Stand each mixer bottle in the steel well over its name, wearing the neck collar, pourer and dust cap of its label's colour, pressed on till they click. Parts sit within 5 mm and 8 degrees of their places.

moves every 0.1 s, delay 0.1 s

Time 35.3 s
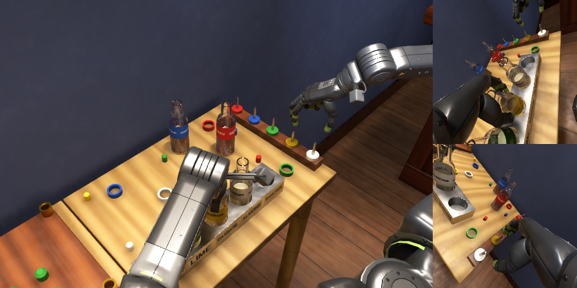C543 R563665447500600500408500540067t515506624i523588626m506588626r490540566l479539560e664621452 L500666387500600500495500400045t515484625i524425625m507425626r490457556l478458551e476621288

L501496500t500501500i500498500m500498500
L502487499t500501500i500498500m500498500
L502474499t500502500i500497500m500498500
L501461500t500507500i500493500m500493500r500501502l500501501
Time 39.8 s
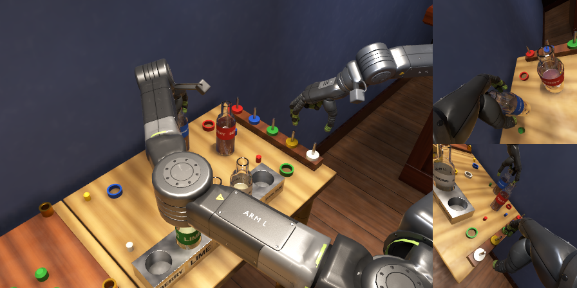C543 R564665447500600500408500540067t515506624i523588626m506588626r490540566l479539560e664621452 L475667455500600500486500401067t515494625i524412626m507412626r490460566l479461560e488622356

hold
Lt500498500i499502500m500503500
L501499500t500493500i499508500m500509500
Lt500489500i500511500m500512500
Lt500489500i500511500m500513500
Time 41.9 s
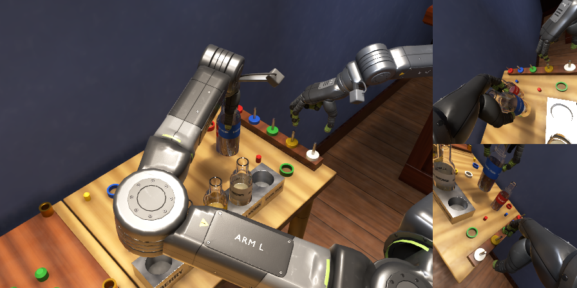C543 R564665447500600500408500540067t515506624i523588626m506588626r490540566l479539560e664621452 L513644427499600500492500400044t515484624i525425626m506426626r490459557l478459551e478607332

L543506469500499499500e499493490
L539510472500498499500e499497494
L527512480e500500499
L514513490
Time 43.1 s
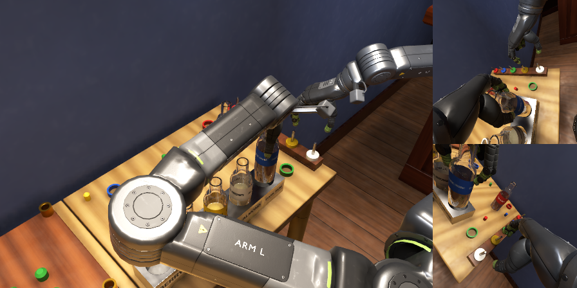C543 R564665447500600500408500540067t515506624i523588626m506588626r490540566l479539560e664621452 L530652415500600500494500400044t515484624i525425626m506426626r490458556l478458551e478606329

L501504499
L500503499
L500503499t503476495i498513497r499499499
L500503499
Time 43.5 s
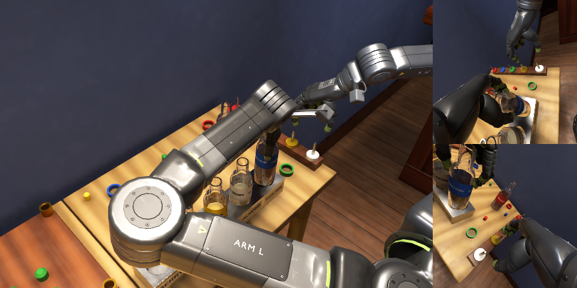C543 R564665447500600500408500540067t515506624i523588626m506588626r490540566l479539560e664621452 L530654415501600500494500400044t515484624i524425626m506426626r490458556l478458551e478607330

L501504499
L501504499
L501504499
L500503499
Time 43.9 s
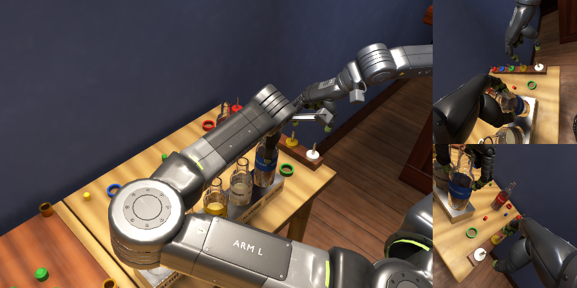C543 R564665447500600500408500540067t515506624i523588626m506588626r490540566l479539560e664621452 L530657415501600500494500400044t516484624i524425625m506426626r490457556l478458551e477609330

L500503499
L501503499
L501504499
L501504499
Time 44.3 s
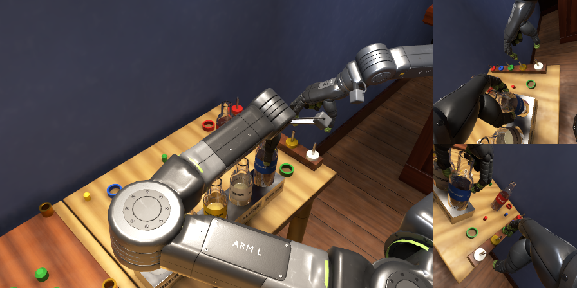C543 R564665447500600500408500540067t515506624i523588626m506588626r490540566l479539560e664621452 L530659415501600500494500400044t516484624i524425625m506426626r490457556l478458551e477610330

L500503499
L500503499
L501504499
L501504499
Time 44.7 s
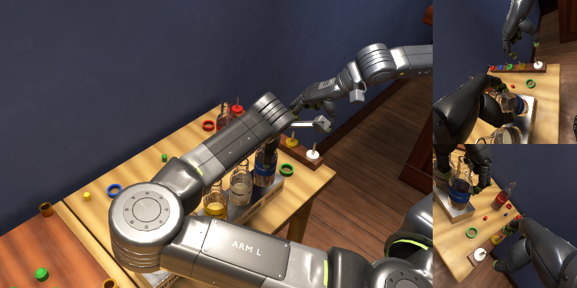C543 R564665447500600500408500540067t515506624i523588626m506588626r490540566l479539560e664621452 L530661415501600500494500400044t516484624i524425625m506426626r490457556l478458551e477611330

L501503499
L500503499
L500504499
L500504499
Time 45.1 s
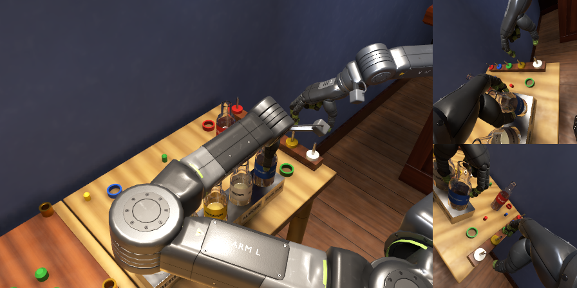C543 R564665447500600500408500540067t515506624i523588626m506588626r490540566l479539560e664621452 L530664415500600500494500400044t516484624i524425625m506426626r490457556l478458551e477612330

L501503499
L501503499
L501503499
hold
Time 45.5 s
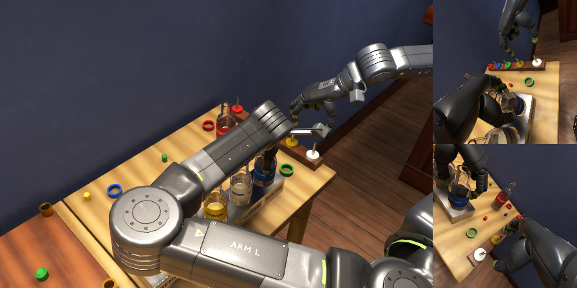C543 R564665447500600500408500540067t515506624i523588626m506588626r490540566l479539560e664621452 L530666415500600500494500400044t516484624i524425625m506426626r490457556l478458551e477613330

hold
L500500499t501482497i498509499m500509498
Lt500494499i499503499m500503499
Lt500501500i500499500m500499500
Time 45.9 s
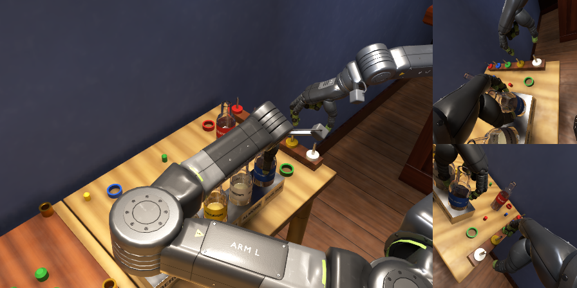C543 R564665447500600500408500540067t515506624i523588626m506588626r490540566l479539560e664621452 L530666415501600500494500400044t516485624i524425626m506426626r490457556l478458551e477613330

L501498499t500501500m500499500
L501489499t500502500i500498500m500498500e500491498
L501477499t500502500i500498500m500498500
L500463499t500505500i500494500m500493500r500501501l500501501
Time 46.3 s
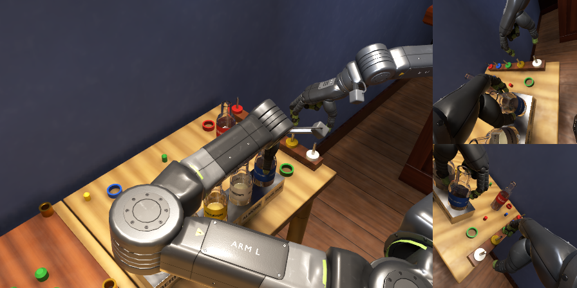C543 R563665447500600500408500540067t515506624i523588626m506588626r490540566l479539560e664621452 L530662415501600500494500400049t515487624i524422625m506423626r490457556l478458551e477611330

L500456499t500509500i500490500m500489500r500501502
L498460503500499500500t500506500r500500505l501502505
L495470509500498500500r500501504l501501504
L487482522500497500500r500502507e507489513
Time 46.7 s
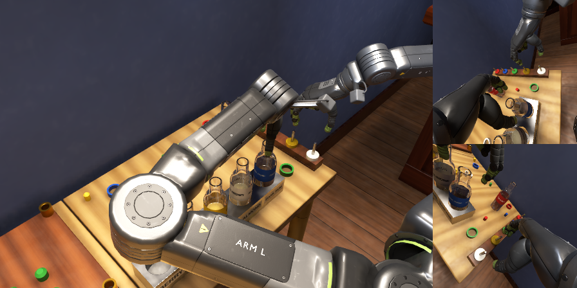C543 R564665447500600500408500540067t515506624i523588626m506588626r490540566l479539560e664621452 L529646417501600501495501400066t515494624i524413626m506413626r490458560l478460555e479604330

L480490534500496500500r500501505l501501503
L475496541500495501500r500501504
L474498543500494501500r500500502l501501503
L474499543500493500500l500500502
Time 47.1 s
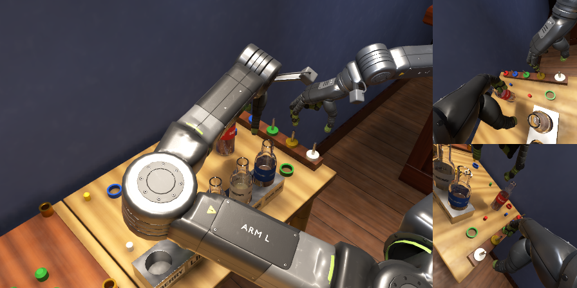C543 R563665448500600500408500540067t515506624i523588626m506588626r490540566l479539560e664622452 L519644433500600500502500400067t515494624i524413625m506412626r490460565l479461558e482603340

L475499542500493500500
L476501540501494501500e514503529
L478504535501496501500e513504526
L485509524501497501500e509505518
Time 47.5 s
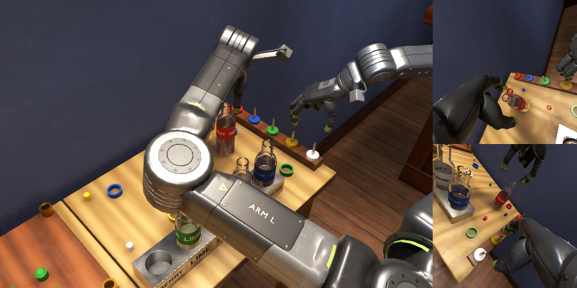C543 R564665448500600500408500540067t515506624i523588626m506588626r490540566l479539560e664622452 L510645450500600499510499401067t515494624i524412625m506412626r490460566l479461559e488605352

L492511512
L497509503
hold
hold
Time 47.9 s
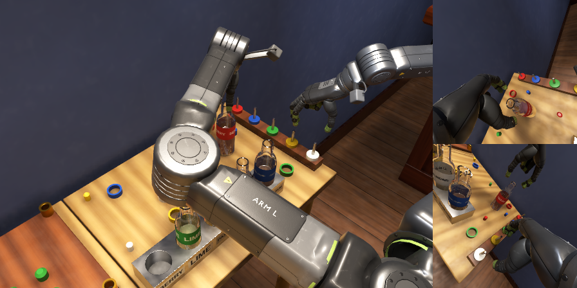C543 R564665447500600500408500540067t515506624i523588626m506588626r490540566l479539560e664621452 L508648454500600500511500401067t515494624i524412625m506412626r490460566l479461559e489606354

hold
R494502492500500501500t500502500m500497499 L500508499
R486507483501500502500t500505500i501495499m500495499 L500518499
R477514472502500503500i501491500m500495500 L500527499
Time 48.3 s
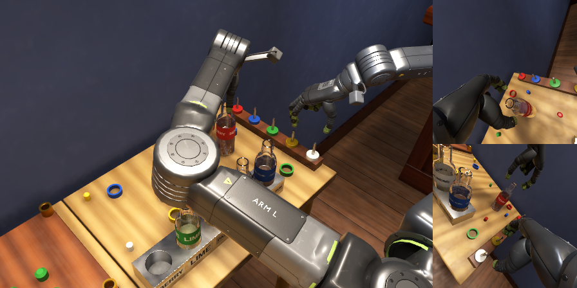C543 R561666445499600500408499540063t515508624i523586626m506585625r490540566l479539560e661622452 L508652454500600500511500401067t515494624i524412625m506412626r490460566l479461559e488608354

R473520467502500503500t500504500i500497500m500495501 L499529499
R475526469502500504500t500504500i500496500m500495500 L500528499
R480530476502500504500t500504500 L500525498e498510499
R488528486501500503500t500502500 L501518499
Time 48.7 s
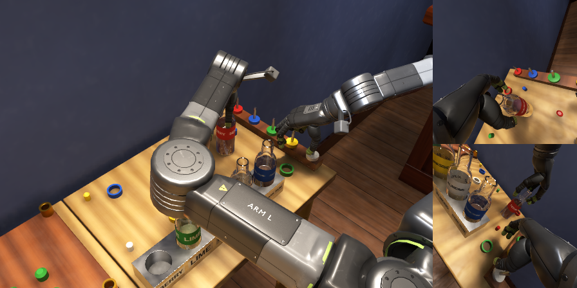C543 R550677433494600503409493540051t515513624i524580626m506579625r490540566l479539560e649629453 L507664454500600500511500401067t515494624i524412625m506412626r490460566l479461559e487614354

R494522494t500509499i499495499m500495499r500501498l500500498 L501511499
R499512498500500501500t500502500i500499500m500499500r500501500l500501500
Rt499500500i500501500m500501500r500500501l500500501 L501501499
Rt500497500l500500501
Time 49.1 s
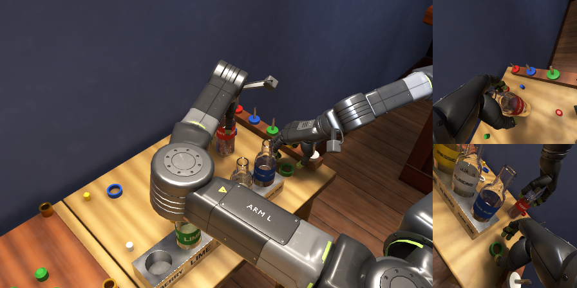C543 R549683432492600503409492540046t515517624i524578625m506577625r490541566l479539559e647633453 L507667454500600500511500401067t515494624i524412625m506412626r490460566l479461559e487615354

Rt500498500i500501500
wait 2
R500499500
R499499499
hold
R500499499
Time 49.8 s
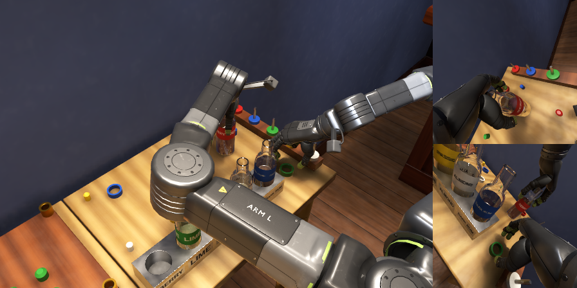C543 R548683432492600503409492540049t515515624i524579625m506579625r490540566l479539560e647633453 L507667454500600500511500401067t515494624i524412625m506412626r490460566l479461559e487615354

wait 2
Lt500494500i500505500m500506500
L500500499t500488500i500511500m500511500
Lt500488500i500512500m500512500
Lt500489500i500512500m500513500
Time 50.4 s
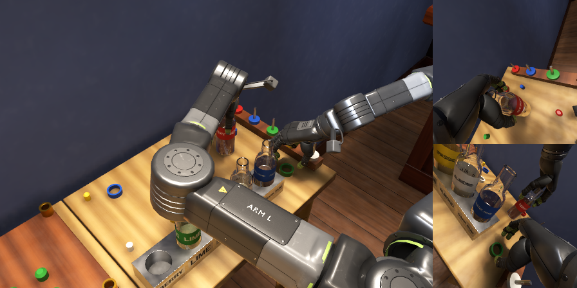C543 R548683432492600503409492540049t515515624i524579625m506579625r490540566l479539560e647633453 L507667454500600500511500401052t515487624i524420626m506420626r490460566l479461559e487615354

Lt500503500i500512500m500512500
Lt500493499i499503499m500503498
L501499499500499500500t501482497i499504498m500504497r500500497l501499498
L500498498t502471494i498505498m500505496
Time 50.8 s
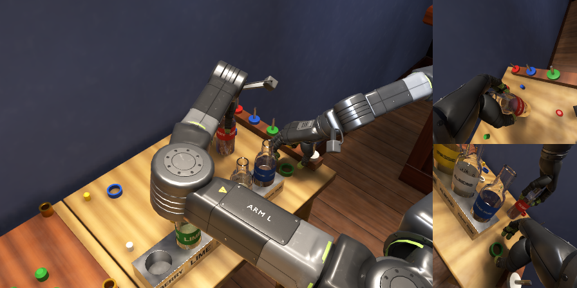C543 R548683432492600503409492540049t515515624i524579625m506579625r490540566l479539560e647633453 L507667454500600500511500401046t515488625i524426626m506427626r490460566l479461559e487615354

L498489496t502476495i499509498m499509497r500500497l501500497
L492481493t502476495i499513498m499513497r500500497l500500498
L480478484t501478496i499514498l500500498
L467482475r500500497l500500498
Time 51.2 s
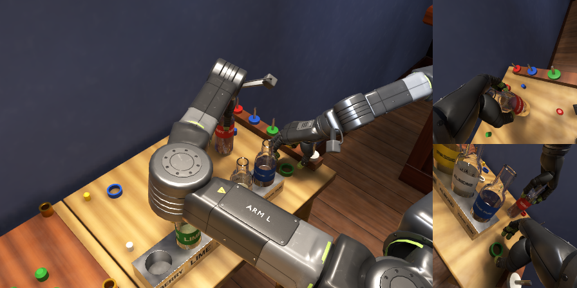C543 R548683432492600503409492540049t515515624i524579625m506579625r490540566l479539560e647633453 L505663452500600500512500401044t516483624i524424625m506425625r490460562l479461556e485613350

L458487469t501477495r500500497l501499498e484497467
L456491467e485499465
L456491466t502475495i498512498r500499497l500499498e486503464
L457491466e488505465
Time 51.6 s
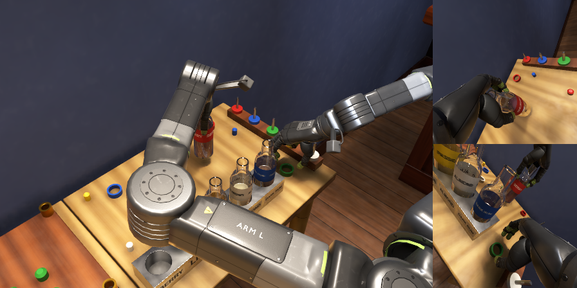C543 R548683432492600503409492540049t515515624i524579625m506579625r490540566l479539560e647633453 L487659440500600500512500401044t515484624i524425625m506426626r490460559l479460553e478613336

L459491464e490504465
Re501496499 L463490461t501476495r500499499l500499499e491501464
L468491456e494500459
L474490453
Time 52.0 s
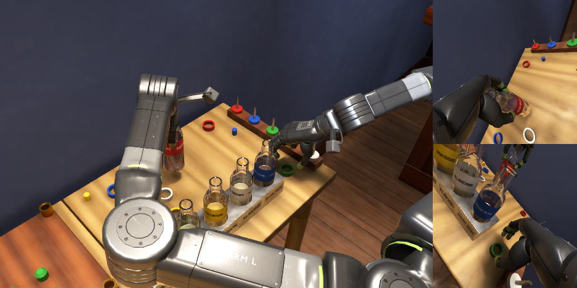C543 R548683432492600503409492540049t515515624i524579625m506579625r490540566l479539560e647632453 L471656425500600500512500401044t515484624i523425626m506426626r490459557l478459552e475614320

L481493449r499499499
L488491448
L496490446
L503490445
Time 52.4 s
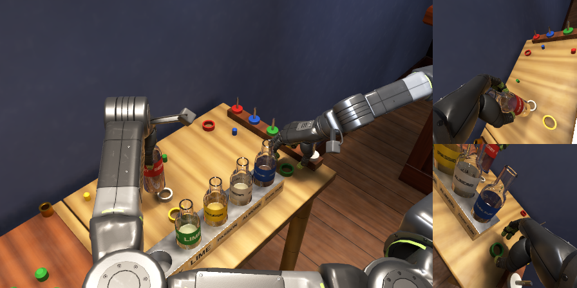C543 R548683432492600503409492540049t515515624i524579625m506579625r490540566l479539560e647633453 L462653403500600500512500401044t515484624i523425626m506426626r490458556l478458551e474616300

L510491446
L513491446
L515491447
L515492447
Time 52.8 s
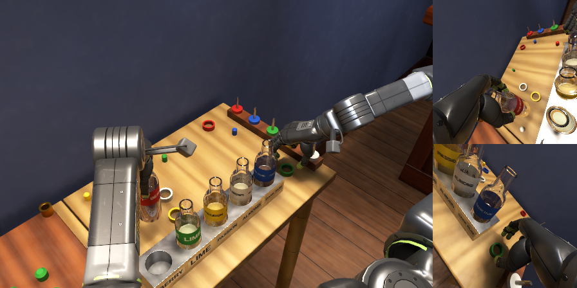C543 R548683432492600503409492540049t515515624i524579625m506579625r490540566l479539560e647633453 L466650381499600501512501401044t515484624i523425626m506426626r489458556l478458551e479620279

L515494450
L514497454e522513461
L510502468e517511472
L506507482e511508483
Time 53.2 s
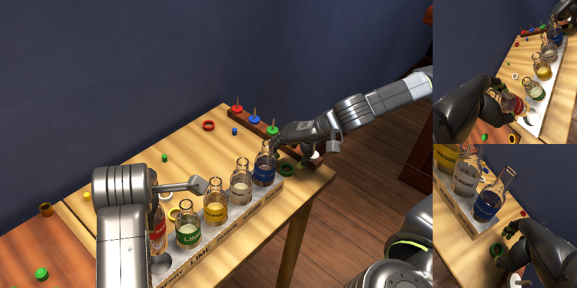C543 R548683431492600503409492540049t515515624i524579625m506579625r490540566l479539560e647633453 L471649360499600501512501401044t515484624i523425626m506426626r489458556l478458551e488624263

L503505494e505503492
L502503499e502501497
Le500500499
hold
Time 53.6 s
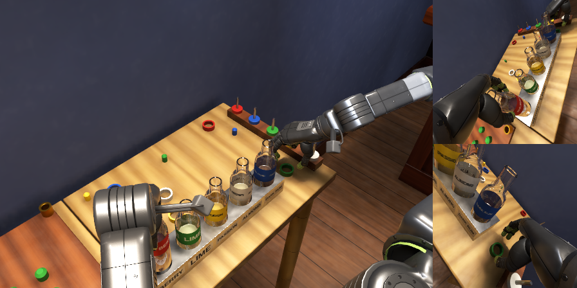C543 R548683432492600503409492540049t515515624i524579625m506579625r490540566l479539560e647633453 L471652358500600500512500401044t515484624i524425626m506426626r489458556l478458551e489625261

hold
hold
hold
L502498501t500476495r500499500
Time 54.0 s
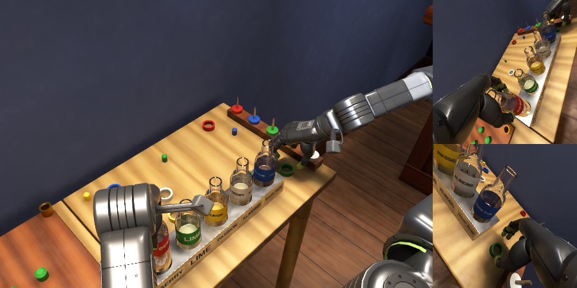C543 R548683432492600503409492540049t515515624i524579625m506579625r490540566l479539560e647633453 L471652358500600500512500401044t515484624i524425626m506426626r489458556l478458551e489625261

hold
L502498501
hold
hold
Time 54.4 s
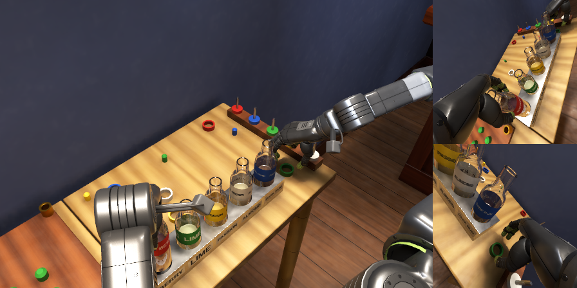C543 R548683432492600503409492540049t515515624i524579625m506579625r490540566l479539560e647633453 L472652358500600500512500401044t514484624i524425626m506425626r490457556l478458551e489625261

hold
L501499501
L500500501501500500500
L500502501
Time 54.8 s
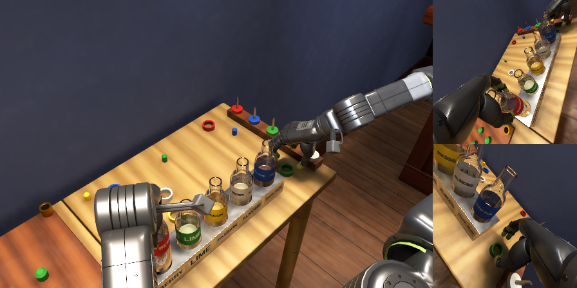C543 R548683432492600503409492540049t515515624i524579625m506579625r490540566l479539560e647633453 L472652358500600500512500401044t514484624i524425626m506425626r490457556l478458551e489625261

L500502500
L500503500
L501503500
L501503500
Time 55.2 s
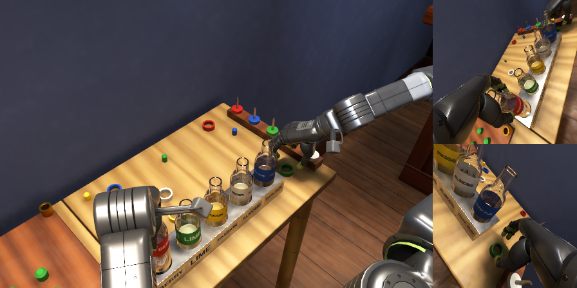C543 R548683432492600503409492540049t515515624i524579625m506579625r490540566l479539560e647633453 L471654358500600501512501401044t514484624i524425626m506425626r490457556l478458551e489625261

L501503500
L501503500
L502503500
L502503500
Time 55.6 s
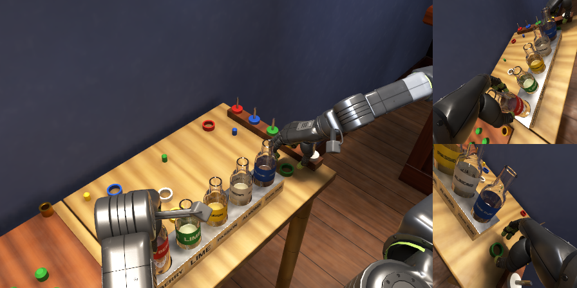C543 R548683432492600503409492540049t515515624i524579625m506579625r490540566l479539560e647633453 L471656358500600501512501401044t514484624i524425626m506425626r490457556l478458551e489625260

L501503500
R501500500 L501503500
R502503501 L501503500
R502505501 L502503500
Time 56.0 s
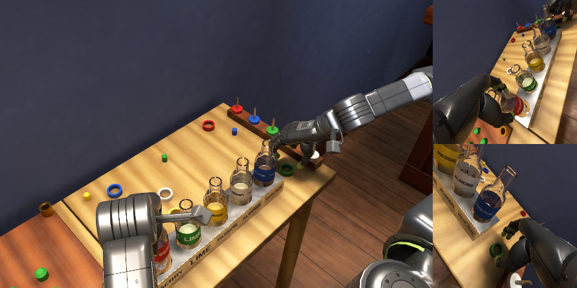C543 R548683432492600503409492540049t515515624i524579625m506579625r490540566l479539560e647633453 L471659358500600501512501401044t514484624i524425626m506425626r490457556l478458551e490625260

R502505501 L502503500
R502505501500499501500 L501503501
R502505501 L501503501
R501505501 L501504500
